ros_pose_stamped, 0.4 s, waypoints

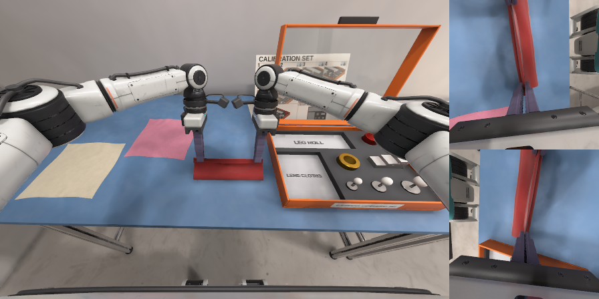R 481 -117 57, -29 1 -96, 96 -1 -29, 2. L 486 85 57, -29 1 -96, -96 2 29, 7. Base. Head 0 48. Camera 149 0 470, 67 0 -74, 0 -100 0
right_pose: {position: {x: 0.4807, y: -0.1168, z: 0.0569}, orientation: {x: -0.705, y: -0.694, z: 0.103, w: 0.107}}
right_gripper: {position: 0.0019}
left_pose: {position: {x: 0.4863, y: 0.0851, z: 0.0570}, orientation: {x: 0.692, y: -0.706, z: -0.107, w: 0.104}}
left_gripper: {position: 0.0066}
base: {forward: 0.0000, left: 0.0000, turn_left: 0.000}
head: {pan: -0.001, tilt: 0.836}

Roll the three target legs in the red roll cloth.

right_pose: {position: {x: 0.4856, y: -0.1166, z: 0.0411}, orientation: {x: -0.704, y: -0.694, z: 0.106, w: 0.111}}
right_gripper: {position: 0.0000}
left_pose: {position: {x: 0.4915, y: 0.0849, z: 0.0414}, orientation: {x: 0.692, y: -0.705, z: -0.109, w: 0.106}}
left_gripper: {position: 0.0063}
base: {forward: -0.0001, left: 0.0000, turn_left: 0.000}
